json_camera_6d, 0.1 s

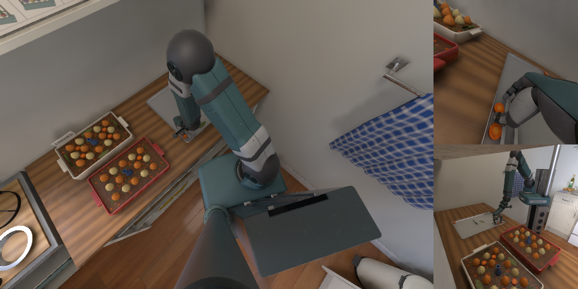R -219 -84 851, -17 46 87, -54 -78 31, 21, tips 15 22 124, 15 72 126, 7 44 74. Base. Camera 790, 0 -36 -93
{"arm": {"position": [-0.219, -0.084, 0.851], "rotation": [-0.822, 0.422, -0.383, -0.545, -0.780, 0.309], "gripper": 0.021, "thumb": [0.015, 0.022, 0.124], "index": [0.015, 0.072, 0.126], "middle": [0.007, 0.044, 0.074]}, "base": [0.000, 0.000, 0.000]}

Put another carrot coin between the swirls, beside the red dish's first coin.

{"arm": {"position": [-0.221, -0.084, 0.859], "rotation": [-0.822, 0.422, -0.382, -0.544, -0.781, 0.308], "gripper": 0.021, "thumb": [0.015, 0.021, 0.124], "index": [0.015, 0.072, 0.125], "middle": [0.007, 0.044, 0.073]}, "base": [0.000, 0.000, 0.001]}
